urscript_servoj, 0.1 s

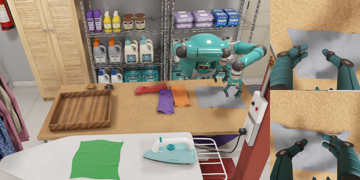R joints 140 38 -81 98 113 -88 -7, 421 54 76, -1 -1 -100, -13 99 -1, 40, tips 0 -29 145, 12 28 146, -12 28 147. L joints 138 48 -93 71 -69 90 -42, 607 93 75, 1 2 -100, -5 -100 -2, 39, tips 0 29 146, 12 -27 147, -12 -27 147. Torso joints 333. Base. Camera 1961 -453 1102, -81 -8 -58, -6 100 -5
servoj([2.4505, 0.6562, -1.4209, 1.7099, 1.9658, -1.5355, -0.1235]) # right
rq_move(174) # right
set_thumb([0.000, -0.029, 0.145]) # right
set_index([0.012, 0.028, 0.146]) # right
set_middle([-0.012, 0.028, 0.147]) # right
servoj([2.4044, 0.8326, -1.6279, 1.2322, -1.2010, 1.5667, -0.7371]) # left
rq_move(175) # left
set_thumb([0.000, 0.029, 0.146]) # left
set_index([0.012, -0.027, 0.147]) # left
set_middle([-0.012, -0.027, 0.147]) # left
set_torso([0.333])
set_base([0.000, 0.000, 0.0000])

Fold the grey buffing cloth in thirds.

servoj([2.4567, 0.6097, -1.4413, 1.6427, 1.9563, -1.5257, -0.0142]) # right
set_thumb([0.000, -0.029, 0.146]) # right
set_middle([-0.012, 0.028, 0.146]) # right
servoj([2.3882, 0.7530, -1.6188, 1.1020, -1.1954, 1.5774, -0.7848]) # left
rq_move(174) # left
set_index([0.012, -0.028, 0.147]) # left
set_middle([-0.012, -0.028, 0.147]) # left
set_base([0.000, 0.000, -0.0002])
